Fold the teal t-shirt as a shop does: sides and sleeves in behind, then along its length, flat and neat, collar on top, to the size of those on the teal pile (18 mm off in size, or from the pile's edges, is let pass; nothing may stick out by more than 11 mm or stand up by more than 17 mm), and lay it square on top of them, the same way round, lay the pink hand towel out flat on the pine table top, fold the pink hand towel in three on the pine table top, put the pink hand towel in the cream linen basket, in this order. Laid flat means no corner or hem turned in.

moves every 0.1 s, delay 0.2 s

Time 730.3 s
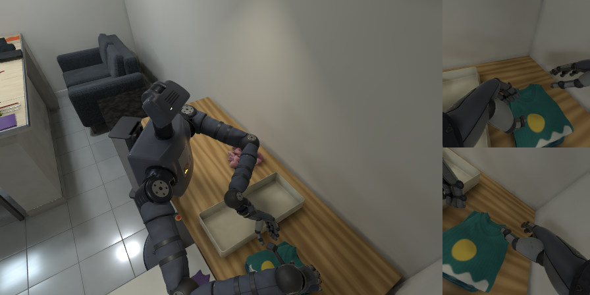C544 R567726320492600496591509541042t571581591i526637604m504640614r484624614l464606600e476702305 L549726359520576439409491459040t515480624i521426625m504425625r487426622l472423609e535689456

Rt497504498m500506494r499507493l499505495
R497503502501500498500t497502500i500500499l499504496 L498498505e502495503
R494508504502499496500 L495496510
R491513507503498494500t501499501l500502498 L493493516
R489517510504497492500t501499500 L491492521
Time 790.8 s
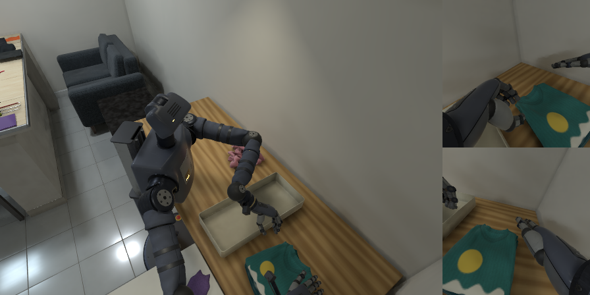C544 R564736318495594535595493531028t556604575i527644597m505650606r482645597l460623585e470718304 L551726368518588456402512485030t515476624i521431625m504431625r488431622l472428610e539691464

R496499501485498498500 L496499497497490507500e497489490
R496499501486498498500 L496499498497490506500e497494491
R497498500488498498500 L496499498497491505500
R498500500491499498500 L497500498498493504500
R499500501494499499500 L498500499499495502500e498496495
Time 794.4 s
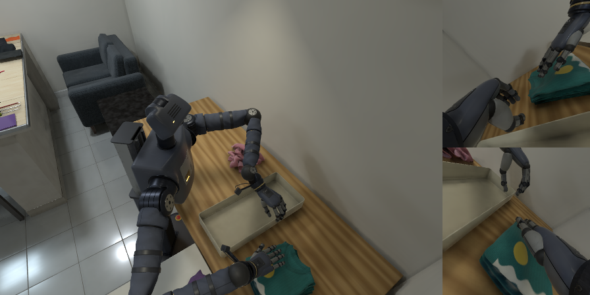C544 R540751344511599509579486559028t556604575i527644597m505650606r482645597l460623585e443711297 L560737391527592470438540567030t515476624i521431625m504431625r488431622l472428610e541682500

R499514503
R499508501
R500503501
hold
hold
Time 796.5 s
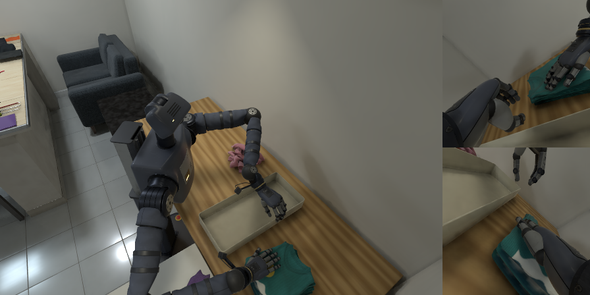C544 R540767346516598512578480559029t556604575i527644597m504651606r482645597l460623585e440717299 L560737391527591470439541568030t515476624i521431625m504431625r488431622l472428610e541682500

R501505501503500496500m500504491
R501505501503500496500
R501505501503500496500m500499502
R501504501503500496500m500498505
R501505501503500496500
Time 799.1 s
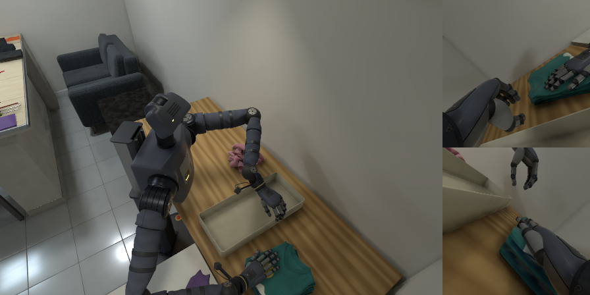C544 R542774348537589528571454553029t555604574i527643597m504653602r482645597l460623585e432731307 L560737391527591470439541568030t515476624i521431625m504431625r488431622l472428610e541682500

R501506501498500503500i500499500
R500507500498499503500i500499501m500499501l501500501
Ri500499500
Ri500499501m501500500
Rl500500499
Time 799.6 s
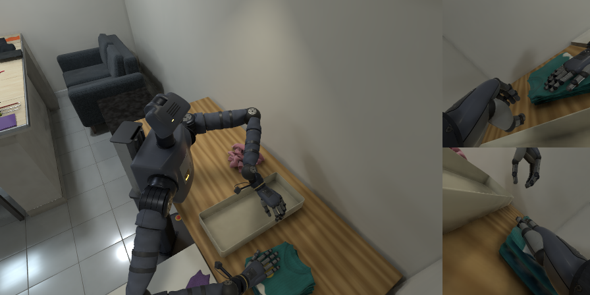C544 R542774348535590526572457555031t556604574i527644596m504655601r482646597l460624585e434729305 L560737391527591470439541568030t515476624i521431625m504431625r488431622l472428610e541682500

R500508501i500499501
Rm500499500r500498502l500499500
Rl500499502
R500508500i500499502l500498502
Rl500498502
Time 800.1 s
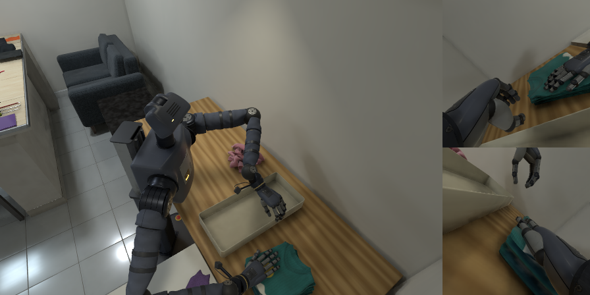C544 R543774348535590526572456554031t556604574i527644596m504655600r482645597l460623584e434729306 L560737391527591470439541568030t515476624i521431625m504431625r488431622l472428610e541682500

R500508500499500503500i500498502m500499499r500498502
Rm500499498
Rm500500497r500498503
Rt499500501m500500497
R499508500m500498501l500499502
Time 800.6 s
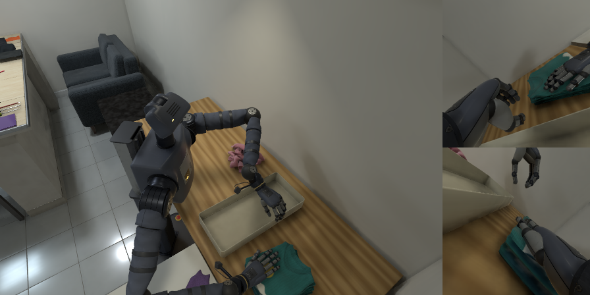C544 R543774348535590526572456554030t556604574i527643597m504655600r482645597l460623585e434729306 L560737391527591470439541568030t515476624i521431625m504431625r488431622l472428610e541682500

Rm500496504
R500508500
Rm500497504r500497503
Ri500499502m500497504
Rm500498504r500497503l501499501
R500506500m500497505
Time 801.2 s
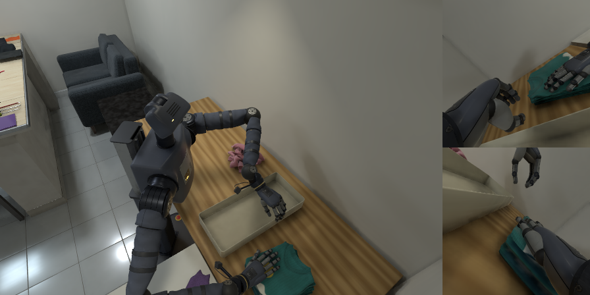C544 R543774348535590526572456554030t556604574i527643596m504654599r482645597l460623585e434729306 L560737391527591470439541568030t515476624i521431625m504431625r488431622l472428610e541682500

R500500500m500495506
R500492500498500504500i500498502m500497504
R500483500498500504500
R501475498497501505500
R504470493495502508500t500500499i500501498m500501499r500501499l499500499
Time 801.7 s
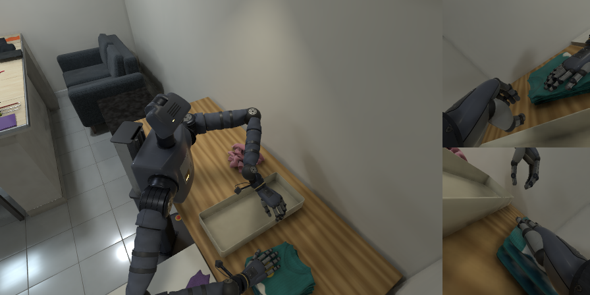C544 R543771348533591525573459555028t555604575i527642599m504651604r482643599l461622586e434727304 L560737391527591470439541568030t515476624i521431625m504431625r488431622l472428610e541682500

R507469486494504510500i500502498m500502498r500502498l499501499
R510471481494506510500
R511473480494506509500t501500500
R512475480495505507500m500501499
R513476479497505507500
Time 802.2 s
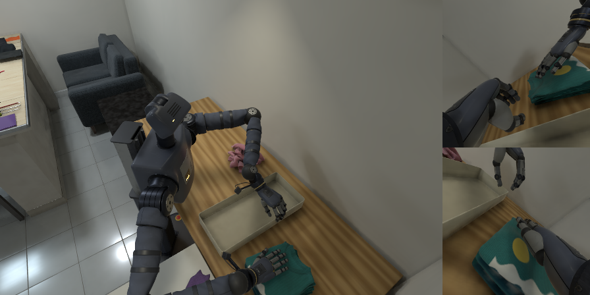C544 R546756341519597514582476552029t555604574i527644597m504653603r482644598l460623585e441714298 L560737391527591470439541568030t515476624i521431625m504431625r488431622l472428610e541682500

R514477479497506507500
R515479478496506506500
R517480477496505506500
R518481477497505506500
R517484478497505506500
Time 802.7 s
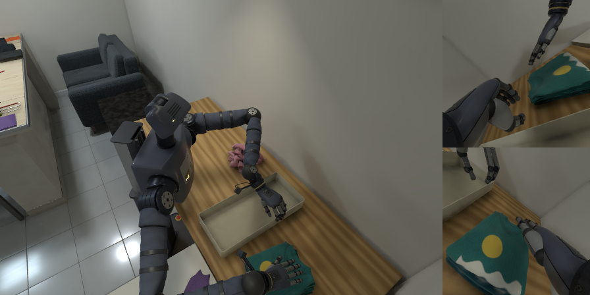C544 R553743328507600505589491544030t556604574i527644597m504653602r482644598l460623585e451713298 L560737391527591470439541568030t515476624i521431625m504431625r488431622l472428610e541682500

R515488481497504505500
R512491485497503503500
R508494490498503502500
R503497496
hold
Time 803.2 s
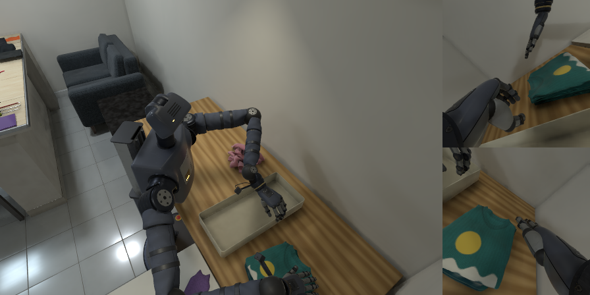C544 R561736318498600500593502537030t556604574i527644597m504653602r482644598l460623585e465713301 L560737391527591470439541568030t515476624i521431625m504431625r488431622l472428610e541682500

hold
R500498506500501500500 L502497508501498502500
R500495513500503500500 L504495516502495503500
R499493522500505500500 L506492525503493504500
R499491528500506499500 L508490533504491506500e494481520
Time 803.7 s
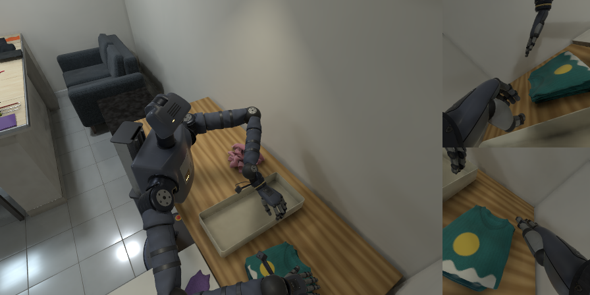C544 R561735319497600500594502535030t556604574i527644597m504653602r482644598l460623585e467713301 L561736393526592471437539567030t515476624i521431625m504431625r488431622l472428610e541681501

R499489532500507499500 L509488538505489508500e491474523
R499489535500508500500 L511488542506488508500e489476524
R499489536500508500500 L511487543506488509500e487478526
R500487536499508499500 L512486543506488509500
R499488536499508499500 L510487543506488508500
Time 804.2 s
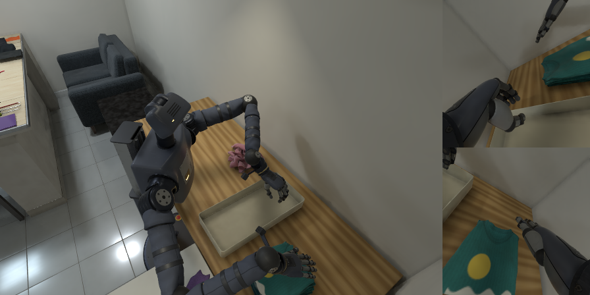C544 R561730335498600500597502522030t556604574i527644597m504653602r482644598l460623585e470714303 L565730413518597484421524556030t515476624i521431625m504431625r488431622l472428610e536671513

R499488535500508499500 L510487543506488508500
R499489533500507500500 L510488539506489508500e487487518
R499490529500506500500 L510490534505490507500e489489514
R499493522500505500500 L508492527504492505500e491493511
R500495515500503500500 L505494519503494504500
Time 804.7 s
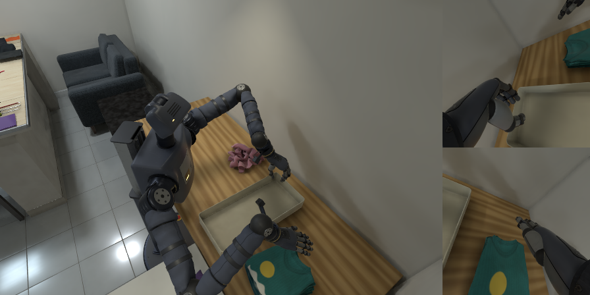C544 R560723355500600499600500508030t556604574i527644597m504653602r482644598l460623585e481715308 L570724437505600496408506538030t515476624i521431625m504431625r488431622l472428610e529663526

R500497508 L502497510
hold
R499501500500500500500
L500500499
R500500500
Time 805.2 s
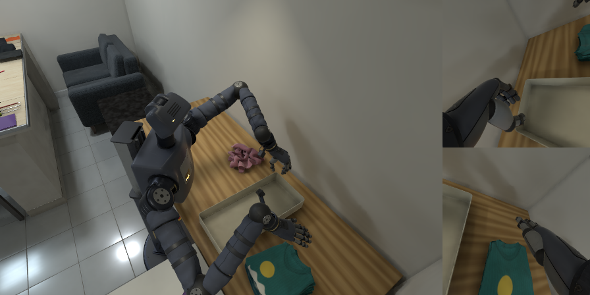C544 R560721360500600499600500504030t556604574i527644597m504653602r482644598l460623585e486715311 L572722444500600500405500531030t515476624i521431625m504431625r488431622l472428610e526661530

hold
Rt503498501i500498502
Rt517483510i498490510m500494506r500498502
Rt522454529i496482517m500483515r502490510l502497504
Rt502426543i495469523m500467520r503481515l506491510
Rt460410541i496475516m500466516r504476517l510485514
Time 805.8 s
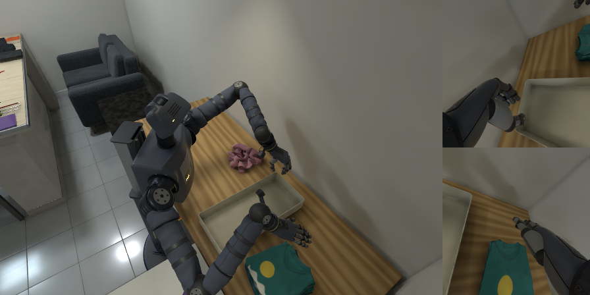C544 R560722360500600499600500504034t566595580i526638603m504650605r482643599l460623585e486715311 L572722444500600500405500532030t515476624i521431625m504431625r488431622l472428610e526661529

Rt444427523i498481510m500471509r503474514l509485513
Rt456457505r502482508
Rt480480497r501489504l503495503
Rt489492498
B496500502
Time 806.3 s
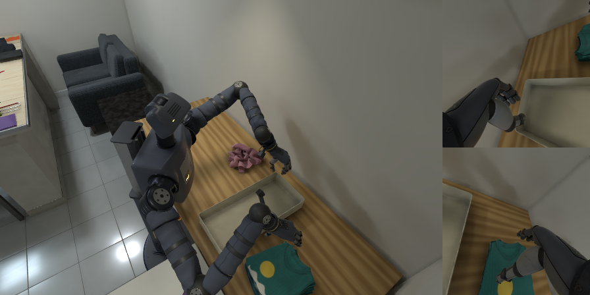C544 R560722360500600499600500504096t523493625i521607624m504607626r487609621l471604602e486715311 L572722444500600500405500532030t515476624i521431625m504431625r488431622l472428610e526661529

B486500510
B471499520
R496497502 L496497502 B458499529
B449499534
R496497501 B445498537
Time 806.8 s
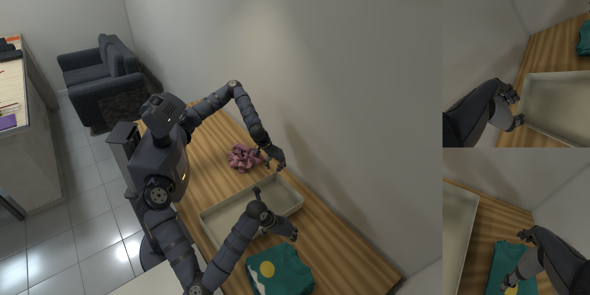C544 R556722367499600500600501508096t515487623i521606624m504607626r487607622l473601604e484715314 L564723451499600500404499527030t515476624i521431625m504431625r488431622l472428610e516661533

L499500500 B445498538
B450498534
B460499527
B472499518
L503501498 B487500508
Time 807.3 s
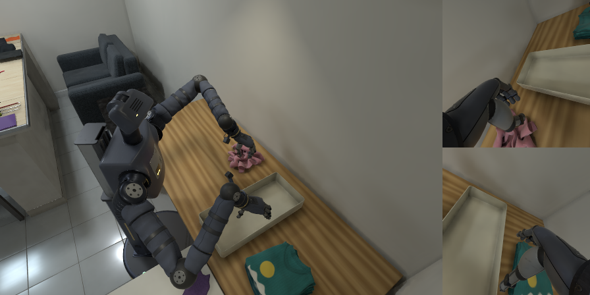C544 R533721387500600499598500522096t515487623i521606624m504607626r487607622l473601604e471715324 L530722472500600500401500514030t515476624i521431625m504431625r488431622l472428610e473661546

B497500507
R504503499 B501500517
B501500533
R498498503 L498499503 B500500546
B500500557
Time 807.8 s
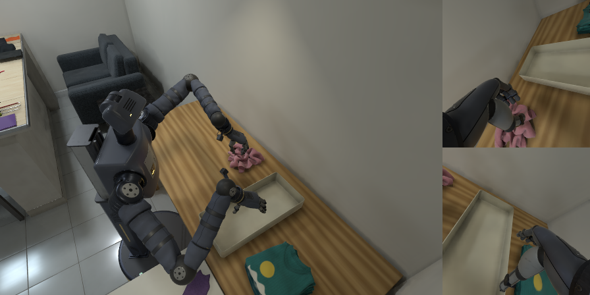C544 R532722393500600500596500527096t515487623i521606624m504607626r487607622l473601604e470715328 L524722478500600500400500508030t515476624i521431625m504431625r488431622l472428610e459661549

L499500502 B500500565
B500500569
B500500571
R499499501 B500500570
R499499501 B500500565
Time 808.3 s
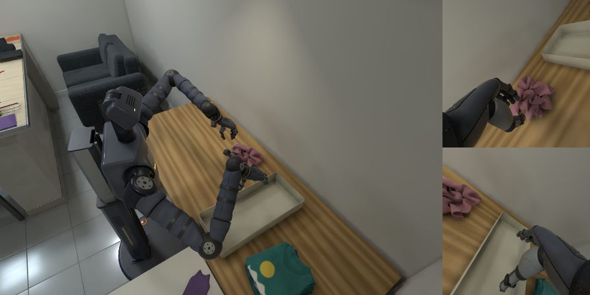C544 R537722428500600499587500549096t515487623i521606624m504607626r487607622l473601604e492715348 L509722508500600500401500485030t515476624i521431625m504431625r488431622l472428610e432661562

B500500557
B500500548
R501500498 B500500536
R500500498 B500500522
R500500498 L501499498
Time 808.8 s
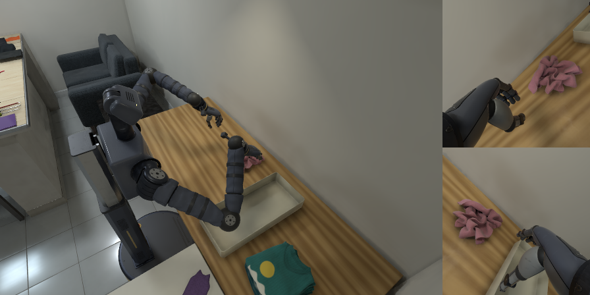C544 R535722461500600499574500567096t515487623i521606624m504607626r487607622l473601604e510715375 L490722533500600500407500463030t515476624i521431625m504431625r488431622l472428610e402662568

hold
R501500498
hold
hold
Lt500501501i500498501m500499500r500498500l500499500
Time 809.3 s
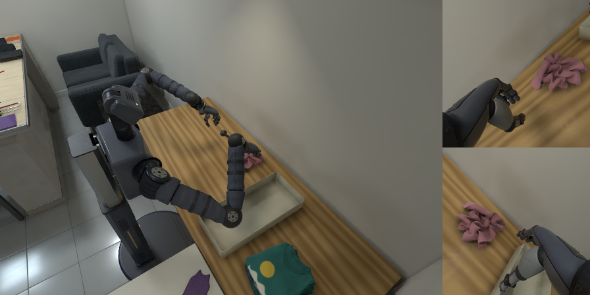C544 R535722464500600499573500569096t515487623i521606624m504607626r487607622l473601604e512715379 L488722535500600500408500461030t515476624i521431625m504431625r488431622l472428610e397661568

L503503500501501498500t500509501i500491501m500492500r500491500l500491500
L506506500502502496500t500508500
L509510500502502493500
L512513501503503491500
L514517500503504490500
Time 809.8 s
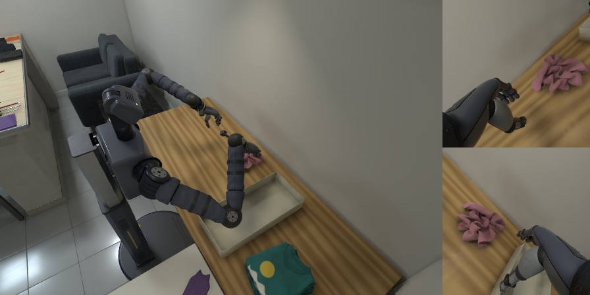C544 R535722464500600499573500569096t515487623i521606624m504607626r487607622l473601604e512715379 L490723535505600502407505463044t515483625i521423626m504424626r488423622l472420610e397662568

L516520499503504489500i500500499
L516522499504505488500
L516523499504505488500
L516524499504504488500e508526501
L517525499504504488500
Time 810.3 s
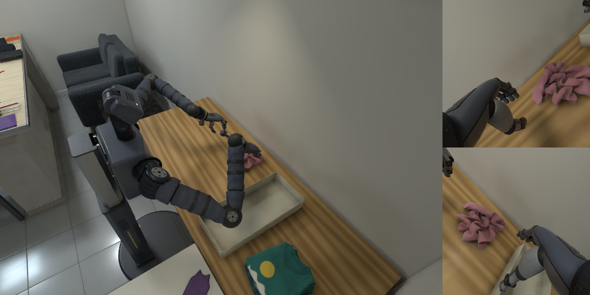C544 R535722464500600499573500569096t515487623i521606624m504607626r487607622l473601604e512715379 L499734535525597507408526471046t515484624i521423625m504423626r488422622l472419610e400672570

L517527498503504487500
L516529498503504487500
L515528499502504488500
L514526498502503490500e503533496
L511521498502502492500e504526495
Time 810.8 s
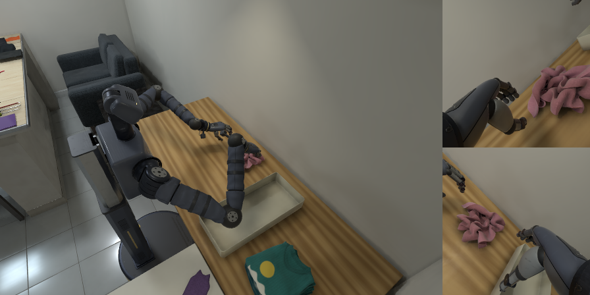C544 R535722464500600499573500569096t515487623i521606624m504607626r487607622l473601604e512715378 L509749534547588510414548481046t515484624i521423625m504423626r488422622l472419610e404690570

L507515498501501494500e502519496
L503507500
L501502500
hold
hold
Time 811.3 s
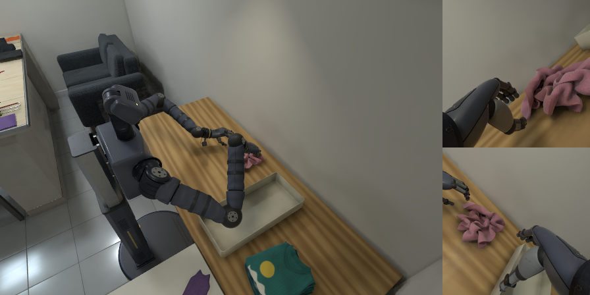C544 R535721464500600499573500569096t515487623i521606624m504607626r487607622l473601604e512715379 L514757534556582511419557484046t515484624i521423625m504423626r488422622l472419610e405703568

L500501500499499498500t500496500i500503500m500505500r500504500l500502499
L500502501497498497500t500495500i500504500r500505500l500503499
L499503501495497496500i500504500l500504500
L499504500494496495500t500497499i500501500l500503500
L500505500493495494500t501490498i500504499m500503499
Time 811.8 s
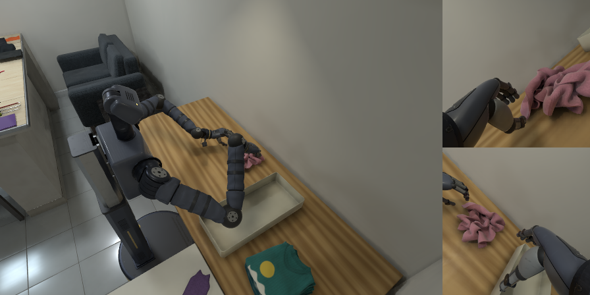C544 R535722464500600499573500569096t515487623i521606624m504607626r487607622l473601604e512715379 L514757534558581509422559480039t515480624i521426625m504427626r488426622l472422609e405705568

L501505500491494494500t500499500i500501500m500501500
L500506500491494493500t500495500i500503500m500502500
L500505500491494493500t500505501i500499501m500498500e498515495
L501505501491494493500t500504501
L502505501492494493500
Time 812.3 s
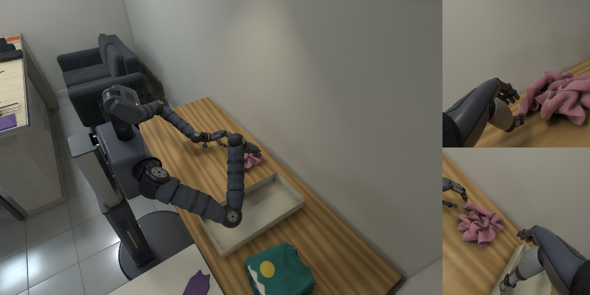C544 R535722464500600499573500569096t515487623i521606624m504607626r487607622l473601604e512715379 L515760534567574504432563463030t515474624i521429625m504429625r488426622l472425609e402714566

L502506500492494494500
L502505500491494494500
L502504500491494493500
L503504501493495494500
L507504502496497497500e506505495
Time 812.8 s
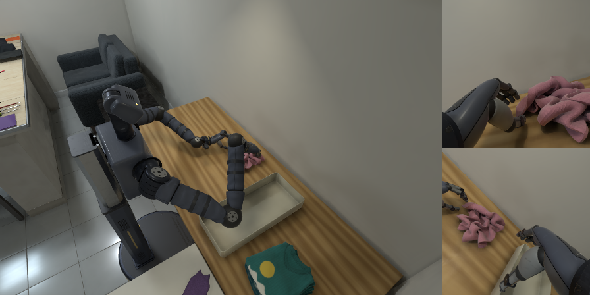C544 R535722464500600499573500569096t515487623i521606624m504607626r487607622l473601604e512715379 L516763534575566500445563445036t515479625i521428625m504427625r488426622l472425609e402722562

L510503503e509500496
L511502505e508499497
L511501506
L510500505
L508500505
